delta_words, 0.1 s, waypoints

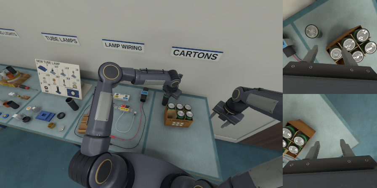R 419 571 283, 0 100 0, 63 0 -78, 58. L 207 605 479, 21 96 19, 69 0 -73, 68. Base. Camera 799, 0 76 64, 100 0 0

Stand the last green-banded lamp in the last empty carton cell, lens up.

R right 0 tipaway 0 L left 6 down 15 away 66 tipnear 5 ccw 8 tipleft 4 open 6 B500500500
